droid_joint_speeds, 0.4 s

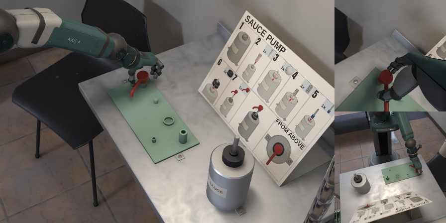R joints -20 40 92 12 9, 665 248 52, -3 9 -100, 97 23 0, 62, tips 15 8 124, 24 86 125, 6 85 125. Torso joints 581. Camera 353 -771 1075, 24 62 -74, 94 -35 0

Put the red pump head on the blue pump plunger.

[-0.03, -0.03, -0.03, 0.05, 0.01, 0.47, 0.001, 0.012, 0.001, -0.001, -0.017, 0.000, -0.001, -0.016, 0.001, 0.000]
